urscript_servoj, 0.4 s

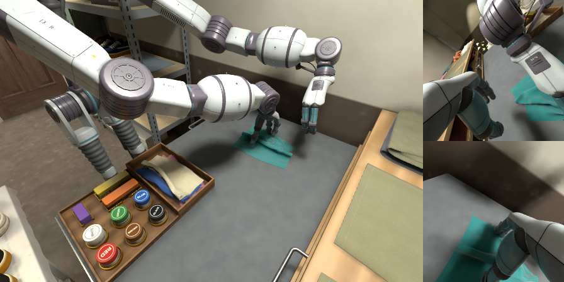R joints 63 -7 -82 51 64 -49 -18, 635 318 30, -5 -14 -99, 28 95 -14, 119, tips 22 -14 152, 30 128 154, 6 126 154. L joints 55 30 -30 54 78 -80 -95, 805 321 156, 22 0 -98, 2 100 1, 61, tips 21 -17 153, 30 -99 155, 6 -99 155. Torso joints 561. Base. Camera 804 -412 606, -39 66 -64, 87 50 -2
servoj([1.0921, -0.1215, -1.4325, 0.8863, 1.1133, -0.8627, -0.3135]) # right
rq_move(0) # right
set_thumb([0.022, -0.014, 0.152]) # right
set_index([0.030, 0.128, 0.154]) # right
set_middle([0.006, 0.126, 0.154]) # right
servoj([0.9614, 0.5281, -0.5171, 0.9501, 1.3641, -1.3960, -1.6610]) # left
rq_move(124) # left
set_thumb([0.021, -0.017, 0.153]) # left
set_index([0.030, -0.099, 0.155]) # left
set_middle([0.006, -0.099, 0.155]) # left
set_torso([0.561])
set_base([0.000, 0.000, 0.0000])

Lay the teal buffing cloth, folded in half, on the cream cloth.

servoj([1.0959, -0.1452, -1.4332, 0.8471, 1.1252, -0.8752, -0.3332]) # right
set_index([0.030, 0.130, 0.154]) # right
set_middle([0.005, 0.149, 0.150]) # right
servoj([0.9655, 0.5274, -0.5163, 0.9456, 1.3649, -1.3970, -1.6640]) # left
rq_move(123) # left
set_base([0.000, 0.000, -0.0004])
